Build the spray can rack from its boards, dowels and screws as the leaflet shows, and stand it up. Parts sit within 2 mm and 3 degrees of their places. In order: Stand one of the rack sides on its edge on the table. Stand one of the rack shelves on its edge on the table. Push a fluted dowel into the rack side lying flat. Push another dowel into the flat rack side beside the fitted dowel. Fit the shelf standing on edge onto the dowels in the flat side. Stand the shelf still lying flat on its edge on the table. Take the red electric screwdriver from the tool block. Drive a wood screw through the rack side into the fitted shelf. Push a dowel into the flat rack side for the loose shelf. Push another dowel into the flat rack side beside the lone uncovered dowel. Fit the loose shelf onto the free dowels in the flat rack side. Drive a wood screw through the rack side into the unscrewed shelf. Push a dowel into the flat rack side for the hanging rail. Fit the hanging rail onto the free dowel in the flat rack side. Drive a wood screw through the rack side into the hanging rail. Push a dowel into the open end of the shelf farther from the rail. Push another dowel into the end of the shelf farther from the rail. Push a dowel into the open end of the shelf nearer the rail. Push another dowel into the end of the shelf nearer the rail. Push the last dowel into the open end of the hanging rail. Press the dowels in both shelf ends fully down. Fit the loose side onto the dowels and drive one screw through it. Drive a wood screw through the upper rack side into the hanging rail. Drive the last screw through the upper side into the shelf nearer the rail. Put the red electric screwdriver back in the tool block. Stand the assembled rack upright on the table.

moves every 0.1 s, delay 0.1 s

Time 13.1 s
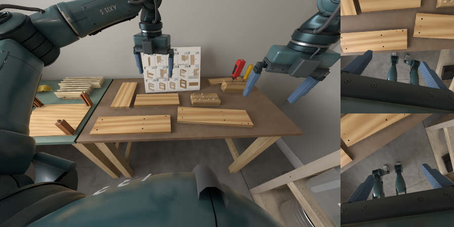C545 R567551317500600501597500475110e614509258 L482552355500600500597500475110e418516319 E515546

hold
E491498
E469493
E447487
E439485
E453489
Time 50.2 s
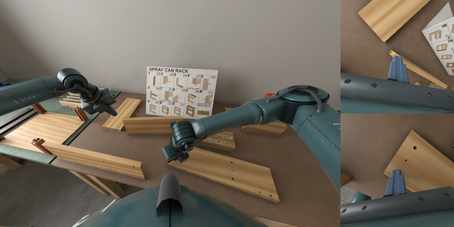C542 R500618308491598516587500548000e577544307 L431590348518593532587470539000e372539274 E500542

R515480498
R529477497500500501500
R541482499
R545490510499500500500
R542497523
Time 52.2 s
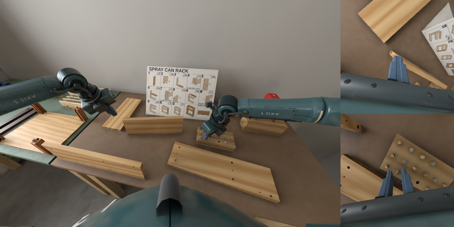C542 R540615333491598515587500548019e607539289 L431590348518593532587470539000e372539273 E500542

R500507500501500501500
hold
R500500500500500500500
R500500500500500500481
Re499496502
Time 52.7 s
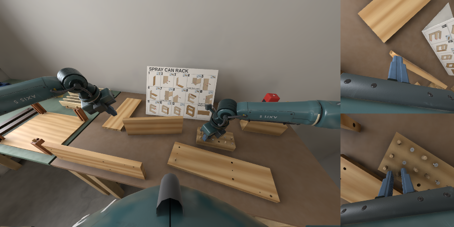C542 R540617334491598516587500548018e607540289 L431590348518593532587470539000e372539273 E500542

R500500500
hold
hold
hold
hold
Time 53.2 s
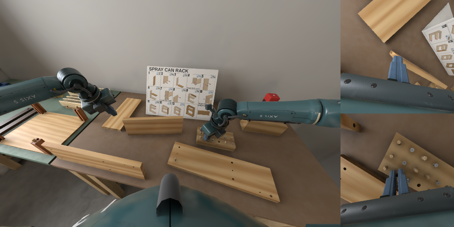C542 R540617334491598516587500548006e607539289 L431590348518593532587470539000e372539273 E500542

hold
R500494500
R499487500
R496480498
R491479494
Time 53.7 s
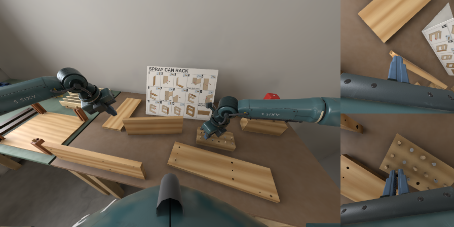C542 R539614333491598516587500548006e607538289 L431590348518593532587470539000e372539273 E500542

R477487486
R463497478499500499500
R454504477
R455506482
R459508491
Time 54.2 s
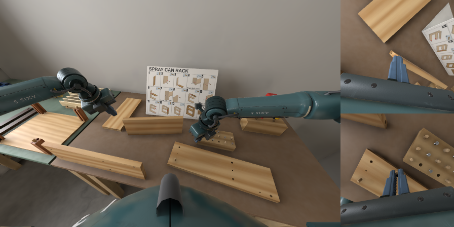C542 R524610325492598515588500548006e600536295 L431590348518593532587470539000e373539273 E500542

R464509499
R470509504
R477508504e478503511
R485505503
R491503502
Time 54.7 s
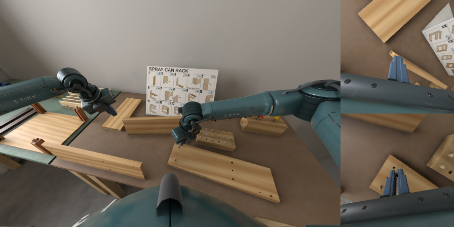C542 R508614324492599515588500548006e585539304 L431590348518593532587470539000e372539273 E500542

R495502501
hold
R500500500
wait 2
R499504500
R499509500
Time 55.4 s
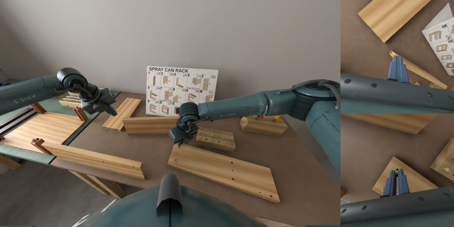C542 R506615325491598515588500548006e582540305 L431590348518593532587470539000e372539273 E500542

R499512500
R499510500
R500506500
R500502500500500500510
R500502501500500500507
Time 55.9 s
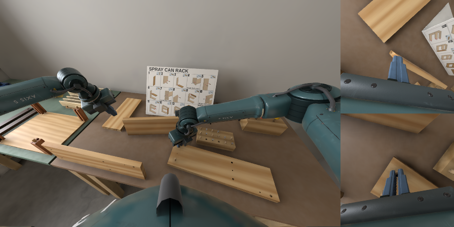C542 R506619325491598515588500548006e581542306 L431590348518593532587470539000e372539273 E500542

hold
hold
R500498499
R500491499
R500485500
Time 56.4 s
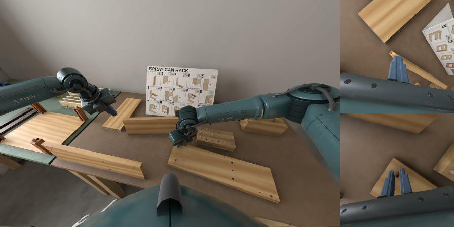C542 R506619325491598515588500548013e582542306 L431590348518593532587470539000e372539273 E500542

R500487500
hold
hold
R500500500500500500487
hold
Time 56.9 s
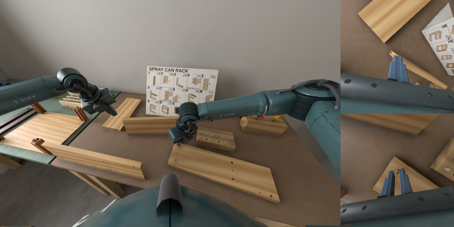C542 R506615325491598515588500548013e582540305 L431590348518593532587470539000e372539273 E500542

hold
hold
R500502500
R500507500
R500514500
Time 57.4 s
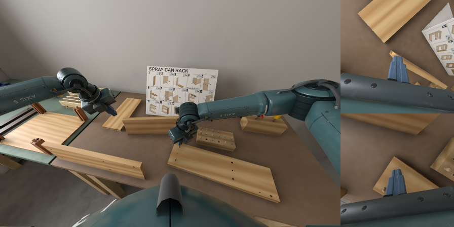C542 R506615325491598515588500548000e582540305 L431590348518593532587470539000e372539273 E500542

R500517500
R500518501
R500517500
hold
hold
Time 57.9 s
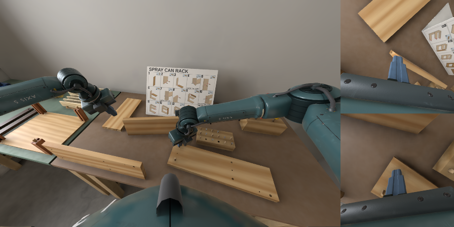C542 R505618325491598516588500548000e582542306 L431590348518593532587470539000e372539274 E500542

hold
R500508499 L494501495
R500500500498500500540 L486500487
R498488501499504500540 L476500477
R495475503499510501540 L470499470
